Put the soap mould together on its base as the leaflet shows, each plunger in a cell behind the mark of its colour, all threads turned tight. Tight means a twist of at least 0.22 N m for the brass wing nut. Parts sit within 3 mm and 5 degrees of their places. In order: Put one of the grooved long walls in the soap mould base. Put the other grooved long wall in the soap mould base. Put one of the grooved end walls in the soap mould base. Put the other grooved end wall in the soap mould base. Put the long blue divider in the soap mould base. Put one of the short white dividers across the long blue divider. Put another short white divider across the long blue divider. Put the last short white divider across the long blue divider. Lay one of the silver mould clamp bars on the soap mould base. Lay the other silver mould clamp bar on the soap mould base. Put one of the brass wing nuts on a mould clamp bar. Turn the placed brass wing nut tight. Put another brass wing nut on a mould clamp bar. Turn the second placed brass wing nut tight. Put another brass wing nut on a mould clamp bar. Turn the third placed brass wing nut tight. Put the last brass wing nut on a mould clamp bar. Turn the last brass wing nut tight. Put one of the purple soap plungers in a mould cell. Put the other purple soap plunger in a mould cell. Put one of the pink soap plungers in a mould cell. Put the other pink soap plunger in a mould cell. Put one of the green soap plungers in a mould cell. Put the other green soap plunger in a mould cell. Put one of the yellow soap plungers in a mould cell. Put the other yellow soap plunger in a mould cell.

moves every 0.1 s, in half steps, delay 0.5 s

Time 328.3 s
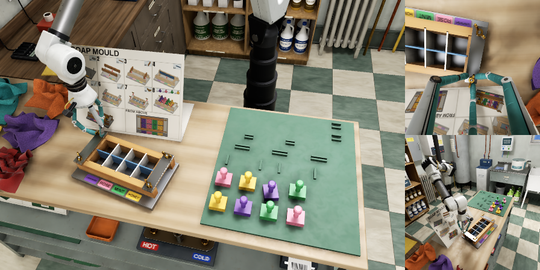C550 R396707435500600499431501572022t500482701i513507699m484511701e433585503

hold
R504488500
hold
hold
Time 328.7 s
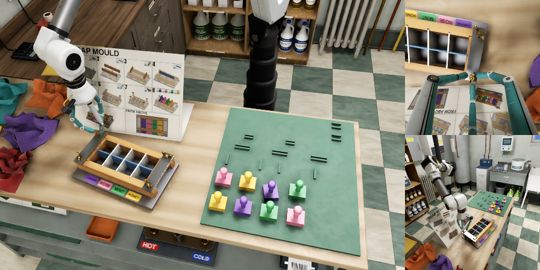C550 R397704435500600499431500572025t500481700i516509699m483510700e433583504

hold
R502500501500490500500
R501506503500480500500
R503514503500474500500
